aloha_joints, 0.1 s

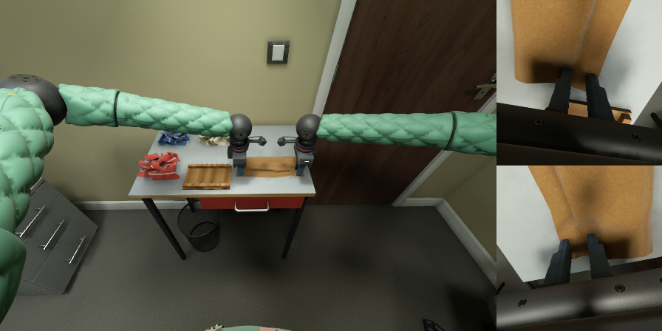R joints 84 49 -103 112 79 -75 -24, 697 -204 814, 0 0 -100, 100 0 0, 22. L joints 89 30 -109 107 83 -71 -12, 698 29 814, 0 0 -100, -100 0 0, 20. Torso joints 662. Base. Head 0 46. Camera 145 -2 1421, 69 0 -72, 0 -100 0
[1.553, 0.530, -1.902, 1.871, 1.441, -1.244, -0.206, 0.18, 1.467, 0.847, -1.801, 1.953, 1.378, -1.311, -0.427, 0.20, 0.662, 0.000, 0.000, 0.000, -0.001, 0.800]

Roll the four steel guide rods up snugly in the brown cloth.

[1.553, 0.530, -1.902, 1.872, 1.441, -1.244, -0.206, 0.18, 1.467, 0.847, -1.800, 1.954, 1.378, -1.311, -0.427, 0.20, 0.662, 0.000, 0.000, 0.000, 0.000, 0.800]
